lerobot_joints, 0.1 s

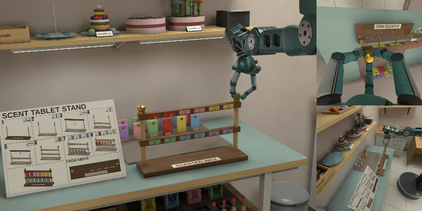R joints 9 74 23 -24 -113 -77, 640 -89 258, 0 27 -96, 51 83 23, 28, tips 0 -23 151, 19 11 152, -19 11 152. Torso joints 704. Base. Camera -701 700 667, 91 -31 -28, -33 -94 -3
{"j1.pos": 8.9, "j2.pos": 74.1, "j3.pos": 23.4, "j4.pos": -23.7, "j5.pos": -112.6, "j6.pos": -77.3, "grip.pos": 19, "thumb_x.pos": 0.0, "thumb_y.pos": -23.5, "thumb_z.pos": 151.1, "index_x.pos": 18.6, "index_y.pos": 10.7, "index_z.pos": 152.0, "middle_x.pos": -19.1, "middle_y.pos": 11.0, "middle_z.pos": 152.0, "t1.pos": 703.7, "forward.pos": 0.0, "left.pos": 0.0, "turn_left.pos": 0.0}

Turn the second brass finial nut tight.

{"j1.pos": 7.7, "j2.pos": 72.6, "j3.pos": 26.6, "j4.pos": -27.1, "j5.pos": -105.2, "j6.pos": -98.2, "grip.pos": 20, "thumb_x.pos": 0.0, "thumb_y.pos": -25.3, "thumb_z.pos": 151.2, "index_x.pos": 18.8, "index_y.pos": 11.3, "index_z.pos": 151.8, "middle_x.pos": -19.4, "middle_y.pos": 11.6, "middle_z.pos": 151.8, "t1.pos": 703.8, "forward.pos": -0.1, "left.pos": 0.0, "turn_left.pos": 0.0}
